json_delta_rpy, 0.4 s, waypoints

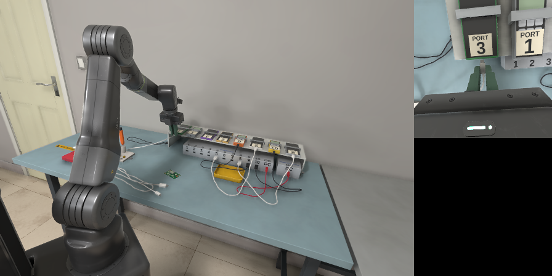R 507 349 107, 21 14 -97, 56 -83 0, 10. Base. Camera 44 -508 505, 57 72 -40, 80 -60 5

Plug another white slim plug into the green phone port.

{"arm": {"position": {"x": 10.4, "y": 6.9, "z": 1.4}, "rotation": {"roll": 0.7, "pitch": -1.0, "yaw": 0.0}, "grip": 0.00}, "base": {"forward": -0.3, "left": -0.2, "turn_left": 0.0}}
